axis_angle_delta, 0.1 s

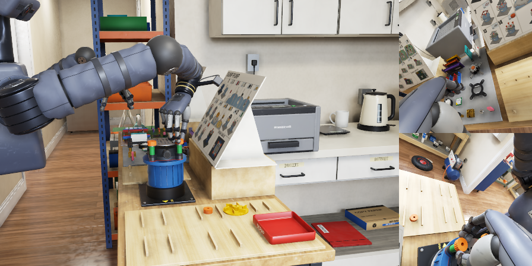R 500 -133 195, -4 -2 -100, -86 -51 4, 22, tips 14 28 124, 24 65 126, 6 64 126, -10 43 56, -22 41 51. L 471 305 240, 0 0 -100, -100 0 0, 96, tips 15 12 123, 21 -106 124, 4 -106 125, -13 -107 122, -28 -104 102. Base. Camera -62 -1149 446, 52 83 -20, 85 -53 -1

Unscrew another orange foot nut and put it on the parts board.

right position: 0.0 -0.1 0.0; rotation: 0.00 0.00 -1.00 17.0; gripper: 2.8; thumb: 0.0 -0.2 0.0; index: 0.0 0.4 0.0; middle: 0.0 0.3 0.0; ring: 0.0 0.0 0.0; little: 0.0 0.0 0.0
left position: 0.0 0.0 0.0
base: 0.0 0.0 0.0
